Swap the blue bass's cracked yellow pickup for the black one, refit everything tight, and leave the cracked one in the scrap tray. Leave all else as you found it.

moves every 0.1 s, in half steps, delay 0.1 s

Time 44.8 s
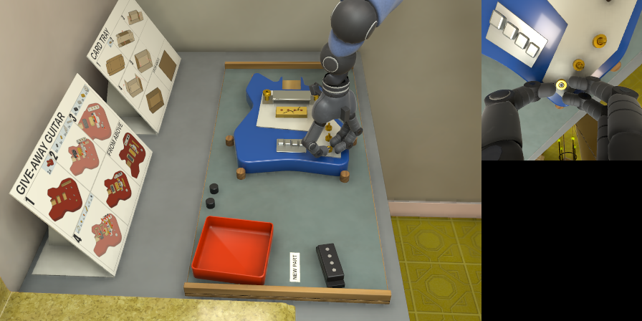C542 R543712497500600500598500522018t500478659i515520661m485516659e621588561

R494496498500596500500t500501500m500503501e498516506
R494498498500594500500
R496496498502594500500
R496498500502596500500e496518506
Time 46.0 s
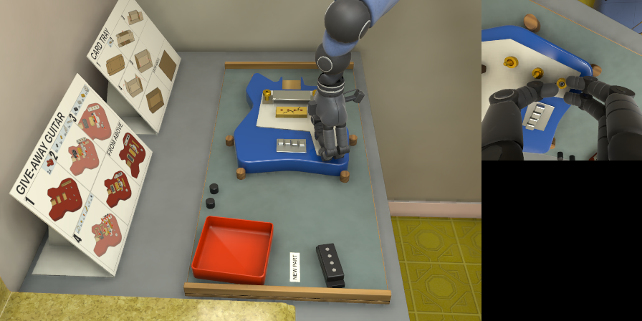C542 R540712498500600500524500403008t500484659i515515661m485512660e620595564

Rm500495500
R502498498500496500500t500502499i500497499m500500499
R502498496500488500500t500504498i500496499m500500499
R502498496500472500500
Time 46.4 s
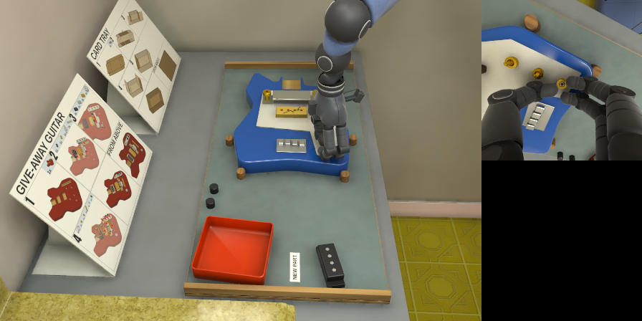C542 R540712498500600500526500404007t500483659i515515660m485509660e620595564

R502496494500440500500t500504498m500499499e500490496
R504498492500412500500i500495498
R506498492500404502500t500505498m500498499e502488496
R506498494500406502500i500494497e504488496
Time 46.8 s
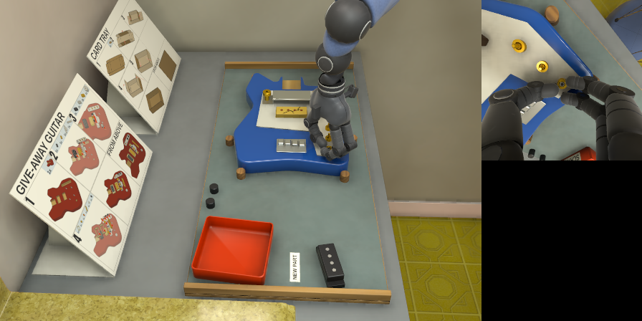C542 R541712497500600500576500435006t500484659i515515660m485508659e620592563

R506498496500406500500t500506497m500498499
R508498496498404500500t500506497i500492497m500498499e504490496
R508498498498406500500e506488498
R508498498500406502500e506490498
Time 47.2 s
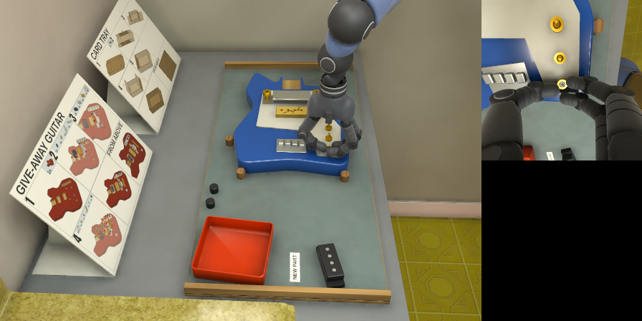C542 R542711497500600499600500492005t500484659i515516661m485507658e621588562

R508498500500406502500e506490498
R508498502500404500500e506490498
R506498502500414500500t500504498i500496498e504492498
R504500502500442500500t500501500i500499500
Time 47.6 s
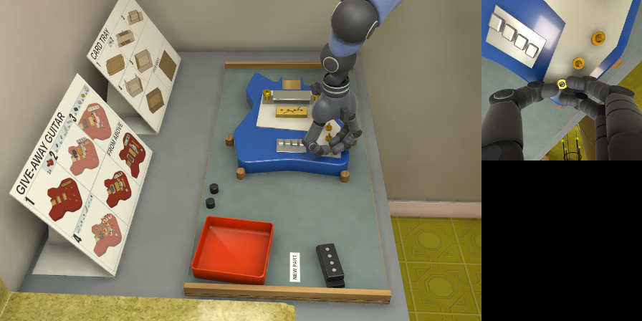C542 R543711497500600500581500559004t500484659i515515661m485506658e622585560

R502500500500474500500t500499500i500501500m500501500
R502500500500502500500t500497500i500503500m500503500
R500500498500532500500t500496500i500505500m500505500
R498498496500564500500t500495500i500505500m500509501e498514506
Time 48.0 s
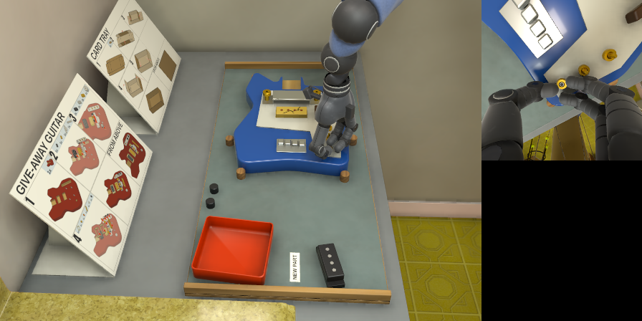C542 R544712497500600500573500569008t500482659i515517661m485508658e622586561

R496498494500588500500t500496500i500502500m500509502
R494496494502596500500t500499500m500508502e496518506
R494496496502596500500i500499499
R494496496502596500500t500501500e496516506
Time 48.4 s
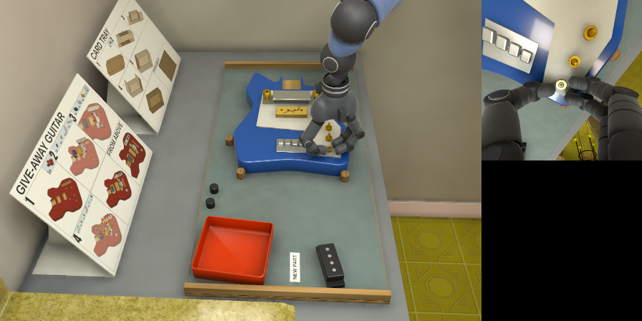C542 R542712497500600500599500511018t500478659i515520661m485517659e621589562

R496498498500596500500
R496498500500596500500e498516506
R496498502502594498500
R496496500502594498500
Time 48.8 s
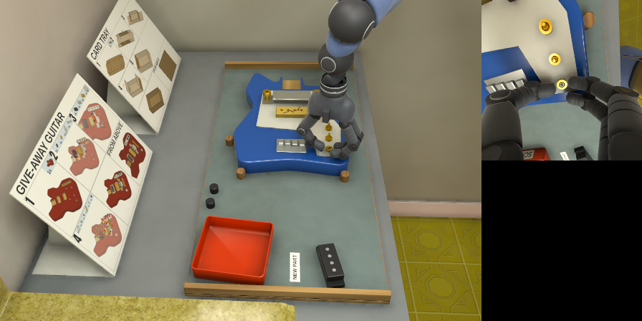C542 R541712497500600500582500442017t500479659i515519660m485518660e620592563

R498498500500594500500e500520508
R498498502500584500500t500506500i500495500m500496501
R500498502500554500500
R500498500502526500500i500495500m500495500
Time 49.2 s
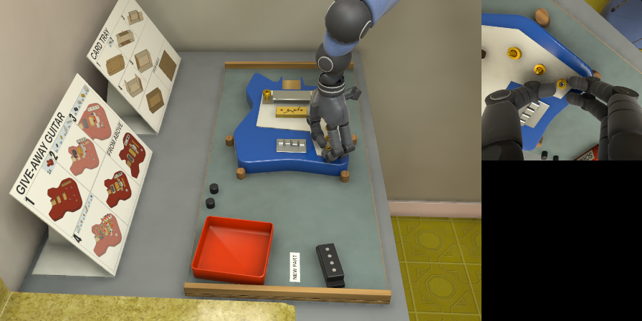C542 R540712498500600500531500405013t500482659i515517660m485517660e620595564

Rt500499500i500495500m500495500
R500498496500502500500i500499500m500495500
Rm500495500
Ri500501499m500495500
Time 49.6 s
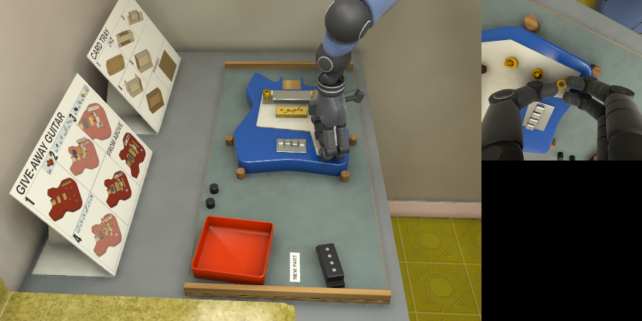C542 R540712498500600500524500403008t500482659i515515661m485511660e620595564

R500496498500496500500t500502499i500497499m500500499
R502496498500488500500t500504498i500496498m500500498
R502496496500468500500t500505497i500494498m500499498
R504498494500436500500t500504498i500495498m500499499e500490496
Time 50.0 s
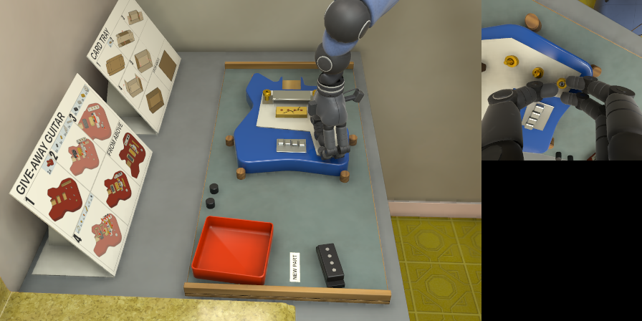C542 R540712498500600500536500407007t500483659i515515661m485509659e620595564

R504498492500412502500
R504496492500404502500t500505497i500494497m500499499e504486496
R506496494500404500500i500493497m500498499e502486494
R506496494500404500500t500505497
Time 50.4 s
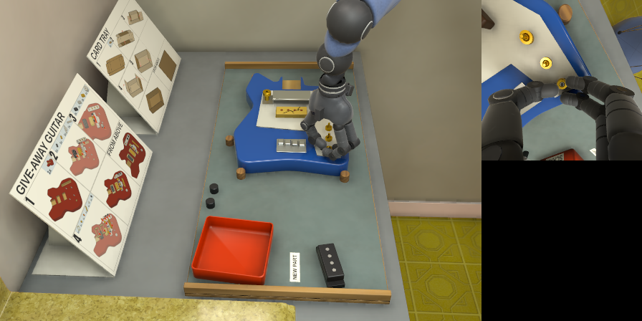C542 R541712497500600500582500442006t500484658i515515661m485508658e620591562

R508496496498404500500t500506497i500492497m500498500e504490498
R508498498498404500500e506488498
R508498498500404500500e504488496
R508498500500404502500e508490498
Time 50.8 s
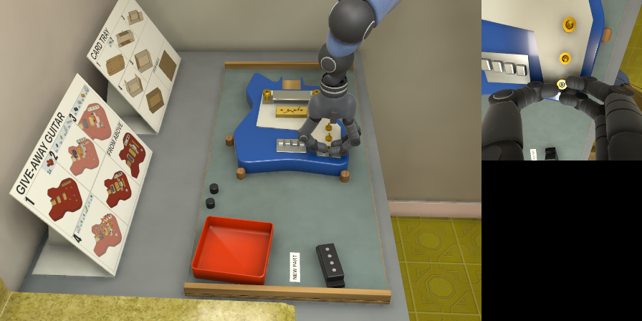C542 R543711497500600500598500520005t500484659i515515661m485506658e621587561

R506498500500406502500e508490500
R506498502500418500500t500504498i500496498
R504498502500444500500t500501500i500499500
R502498500500476500500t500499500i500502500m500502500
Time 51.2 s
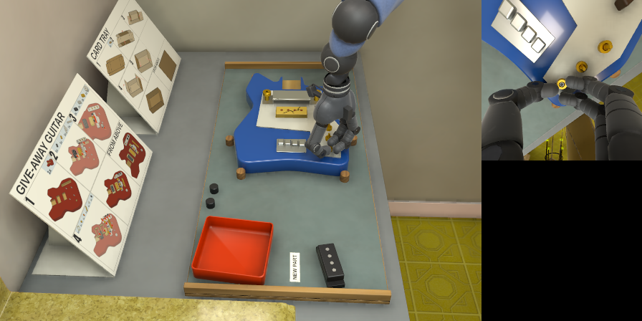C542 R543711497500600500573500568005t500484659i515515661m485506658e622585560

R502498498500504500500t500497500i500503500m500503500
R500498496500534500500t500496500i500505500m500505500
R498498496500568500500t500494500m500509501e498512504
R496498496502590500500t500498499i500502499m500509501
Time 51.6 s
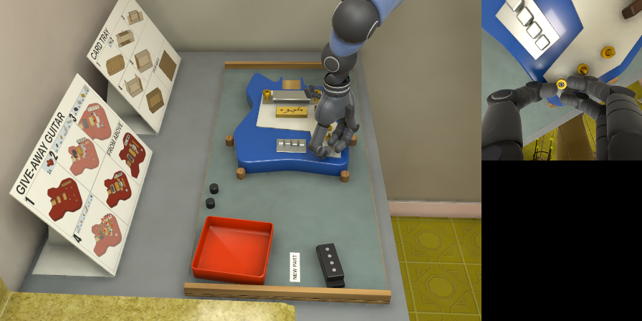C542 R543712497500600500585500552013t500479659i515519661m485511658e622586561

R494496494502596500500m500508501
R494496496500596500500t500501500m500505501e498518508
R494498498500596500500
R496498498502594500500m500501501
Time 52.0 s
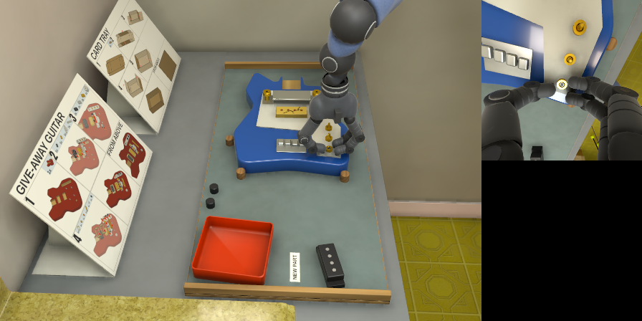C542 R542711497500600500600500491018t500479658i515519660m485518659e621590562

R496498498502594498500e494518506
R496498500500596498500
R496498500500596500500e500518508
R498498502502596500500
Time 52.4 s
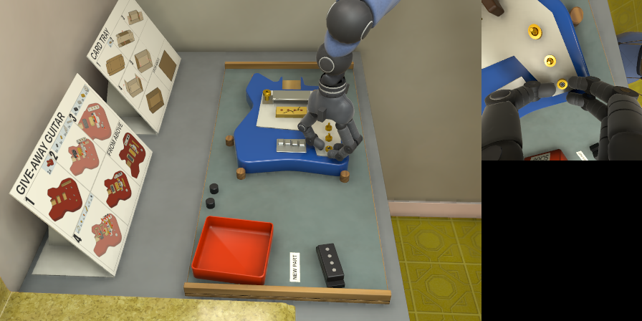C542 R541712497500600499562500422018t500479659i515519660m485519660e620593563

R498496502502580500500t500506500i500495500m500495500
R498498500500550500500e502510504
R500498500500524500500i500495500m500495500
Rt500501500i500499500m500495500
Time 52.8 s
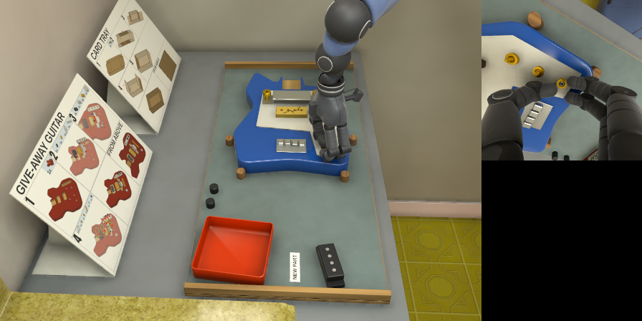C542 R540712498500600500526500403010t500484659i515516660m485515660e620594564

Rt500498499m500495500
Rm500495500
Rm500495500
R502496498500496500500t500502500i500498499m500500499
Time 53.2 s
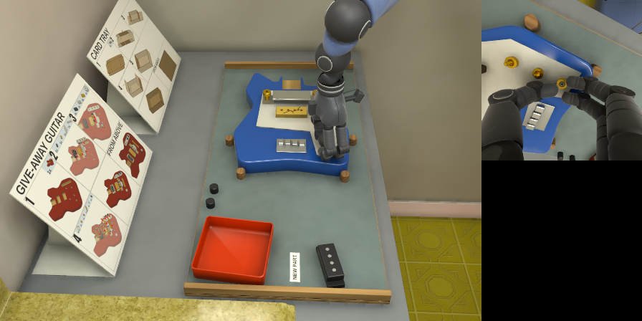C542 R540712498500600500524500403008t500482658i515516661m485509660e620594564

R502496496500486500500t500504499i500497498m500500499
R504498494500466500500
R504498494500432500500t500503499i500496499m500499500e500492498
R506498492500410500500t500504498m500499499
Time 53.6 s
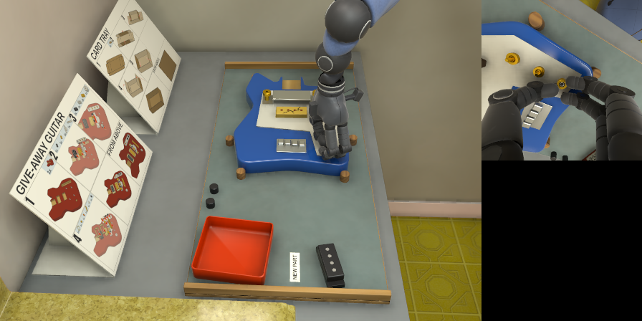C542 R541711498500600500550500414006t500484658i515516660m485509659e620593563

R506498492500404500500i500495498
R508498494500404500500t500505498m500498499e504488496
R508498494498404502500t500506497i500495497e506486496
R508498496498404500500i500494497e506488498
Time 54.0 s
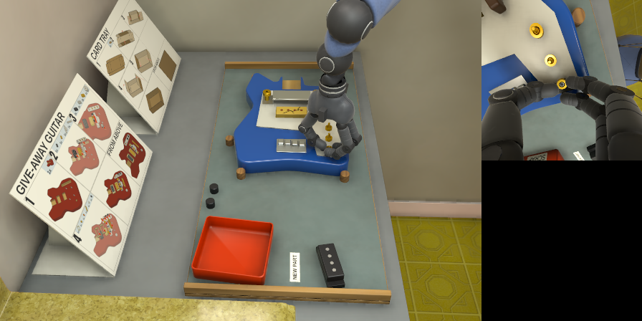C542 R542711497500600500592500460006t500484659i515515660m485508658e620590562

R510498499500404500500m500498499e506490498
R508498498500406502500e506490498
R508498500500406500500t500507496e504490498
R508498500500406500500e506490498
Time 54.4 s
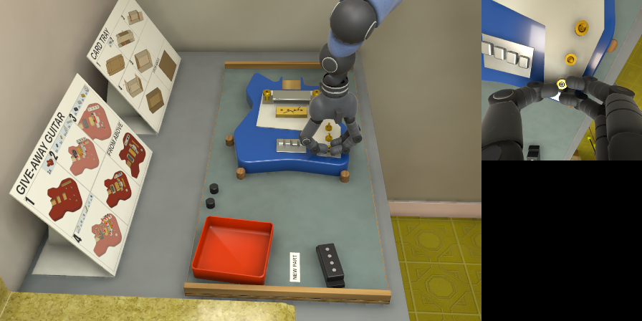C542 R543711497500600500595500530005t500484659i515515660m485506658e621587561

R508498500500420500500t500503498i500497498e506494500
R506498500500446500500t500499500i500499500e506498502
R504498500500478500500t500498500i500502500m500502500
R502498498500508500500t500497500i500503500m500504500
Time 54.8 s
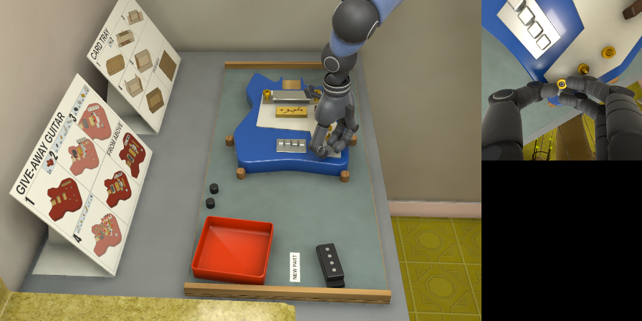C542 R544711497500600500569500573005t500483659i515515660m485506657e622585560

R500498496500540500500t500496500i500505500m500505500
R496498496500570500500t500496500m500510501e496514506
R496498496502588500500t500499500i500502500m500509502
R494498494502594500500m500508502e494516506
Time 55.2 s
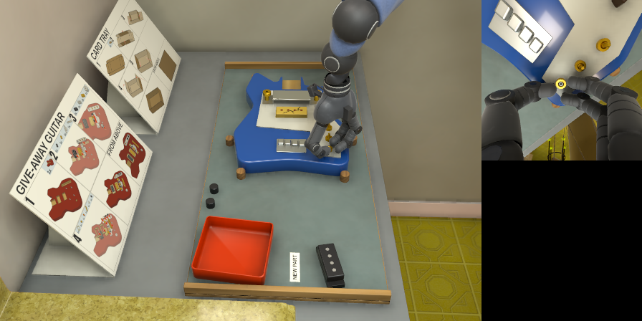C542 R543711497500600500590500543015t500479659i515519660m485513658e621587561

R494498496500596500500
R494498498500596500500m500502501e498518508
R496498498502596500500m500501501
R496496498502596498500
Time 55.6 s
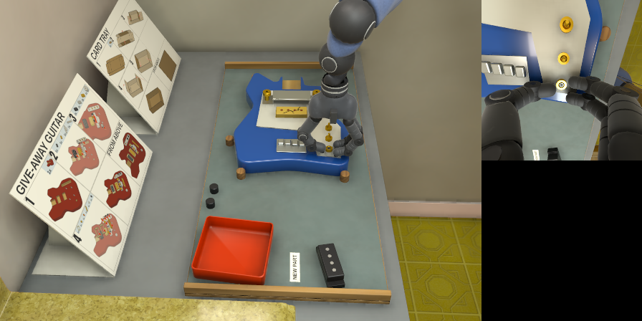C542 R542712497500600500596500472017t500479659i515519660m485518660e620590562

R496496500500596498500e498518506
R496498502502594500500
R498496502502594500500e502516508
R500498502500580500500t500505500i500495500m500495500
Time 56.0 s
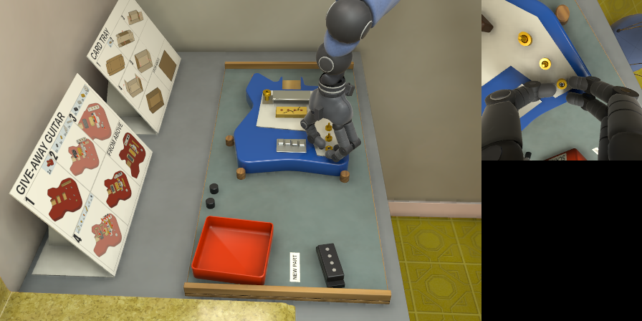C542 R541712497500600500554500416017t500479659i515519660m485519660e620594564

R500498500500548500500
R500498498500520500500t500505500i500495500m500495500
R500498498502506500500t500499500i500495500m500495500
Ri500498500m500495500
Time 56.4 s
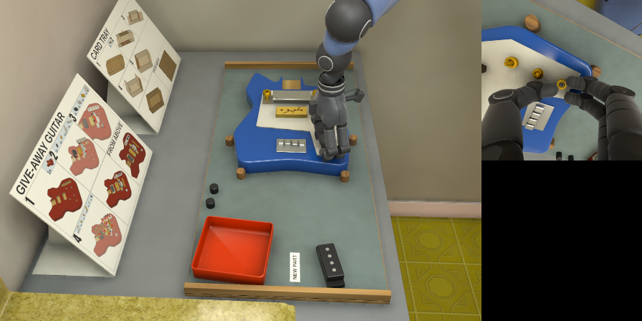C542 R541711498500600500524500403009t500483659i515515661m485513660e620595564

R500498496500500500500i500499499m500495500
R500498498m500495500
R502498500500494500500t500503499i500497499m500499499
R502496498500486500500t500505498i500495498m500499498
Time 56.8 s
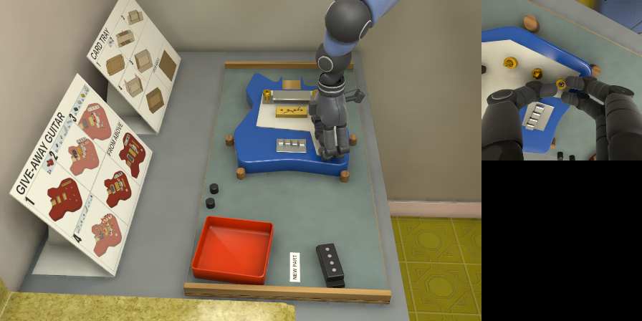C542 R541712498500600500526500403007t500482659i515515660m485508660e620595564

R502496496500462500500t500507496i500493497m500498497e500494498
R502496494500428500500t500505497i500494497m500499499
R504496492500408500500t500504498e500486494
R506496492498404502500e504486494
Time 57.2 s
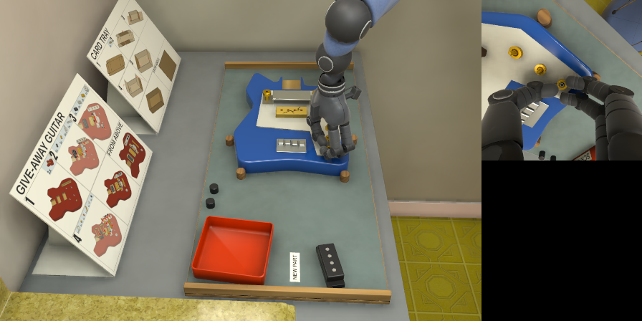C542 R541712497500600500560500420005t500483659i515515661m485507658e620592563

R506496492498406502500t500505497i500493497m500499500e504488496
R508498494500406500500t500506497e502492498
R508498494500404500500i500493497e502492496
R508498496500404500500e504490496
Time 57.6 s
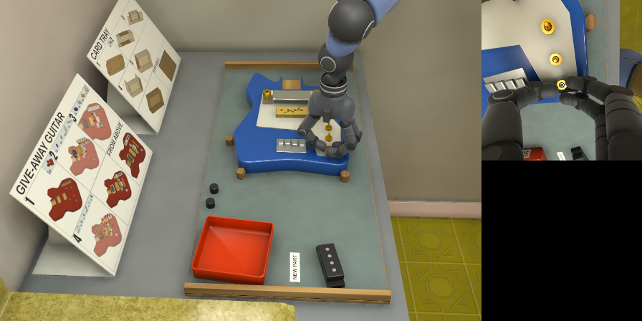C542 R542711497500600500598500478005t500483659i515514661m485506658e621589562

R508498496500404500500m500499500e504490498
R508498498500406500500e506490500
R508498500498406500500e508490500
R508498500498422500500t500503499i500497499e508494500
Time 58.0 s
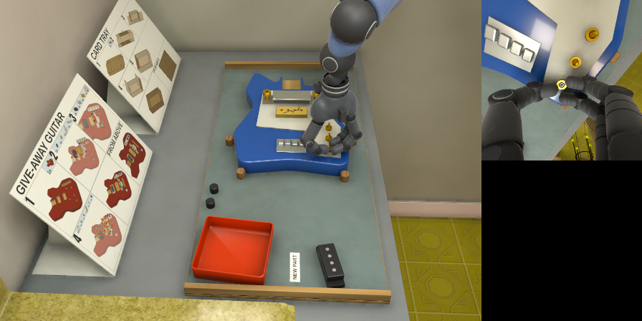C542 R543711497500600500588500548005t500483659i515514661m485506658e622586561

R506498498500450500500t500499500i500501500m500501500e502498500
R504498498500482500500t500498500i500502500m500502500
R502498496500510500500t500497500i500503500m500504500
R500498496500542500500t500496500i500505500m500505500
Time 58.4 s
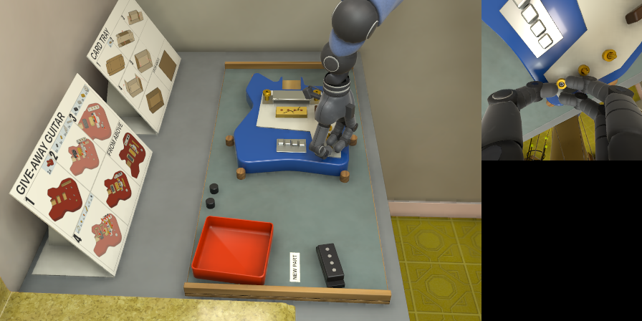C542 R544711497500600500571500570008t500481659i515516661m485507658e622585561

R496498494502574500500m500510501e496514506
R496498496502592500500t500499499m500509501
R494496496502596500500i500501499m500507501e496516506
R494498496502596500500i500500499m500504501
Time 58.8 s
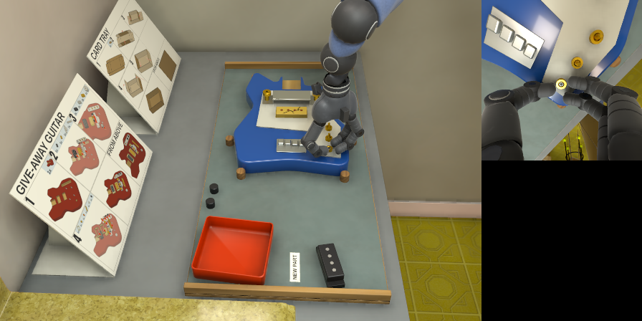C542 R543711497500600500599500515017t500479658i515520661m485517659e621588562

R494498496502596500500m500502501e494518506
R496498498500596500500
R496496500500596500500e500518508
R496498502500594498500
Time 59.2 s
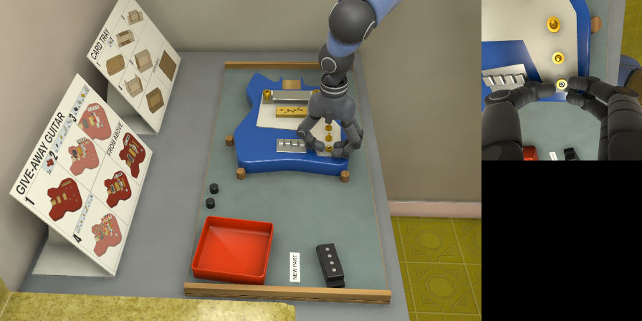C542 R541711497500600500584500445018t500479658i515519660m485518660e621591563

R496498500502594498500e496516506
R498498502502594500500t500501500i500499500
R498496502502576500500t500505500i500495500m500495500
R500498500500544500500e502508504
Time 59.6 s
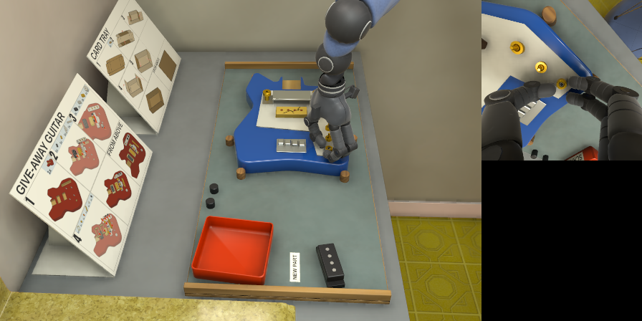C542 R541711498500600500538500407017t500479658i515519660m485518660e620595564

R502498498500520500500t500504500i500495500
R502496498t500503500i500495500m500495500
Rt500499500i500500499m500495500
Ri500501500
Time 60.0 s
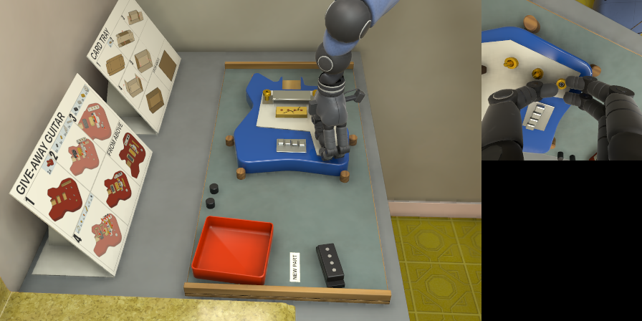C542 R541711498500600500524500403008t500483659i515514661m485513660e620594564

Rm500495500
R500498498500494500500t500502499i500497499m500500499
R500498496500484500500t500505498i500495498m500499499
R502498494500458500500
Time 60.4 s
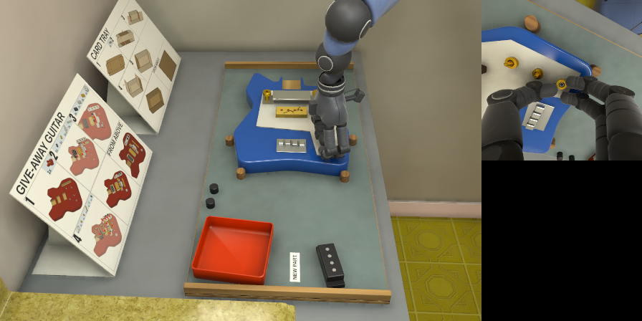C542 R541711498500600500529500404006t500483658i515515660m485509659e620594564

R504496494500426500500e500492498
R506496492500408502500
R506498492500404502500t500504498i500495498e504488496
R506498494500404500500t500505497m500499499e504486496
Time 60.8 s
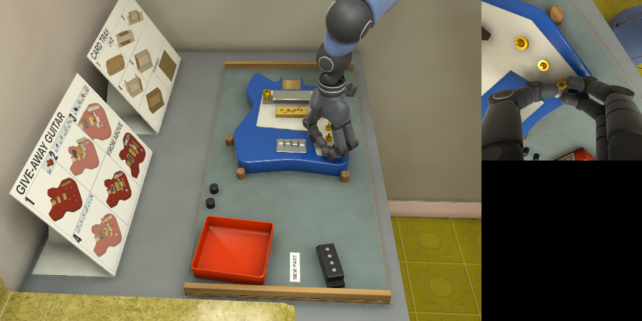C542 R541711497499600500580500440006t500483658i515515660m485509659e620592563

R508498494500404500500t500506497i500494497m500498499
R508498496498406500500i500493497e504492498
R508498498498406500500t500507497m500498499e506488496
R508498498500406500500e504488496
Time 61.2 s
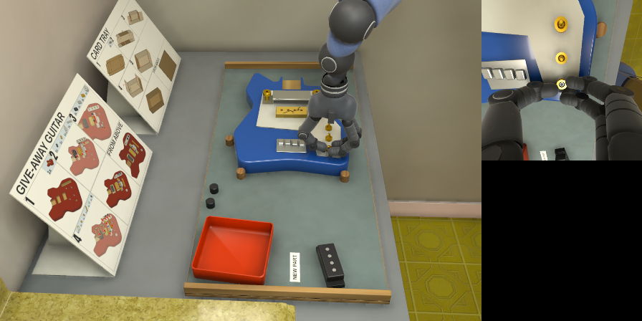C542 R542711497500600499600500507005t500483658i515515661m485507658e621588562

R508498500500406502500e506490498
R508498500500406500500t500506497i500494497e506492500
R506498500500424500500t500503499i500497499e504496500
R506498500500454500500t500499500i500501500m500501500
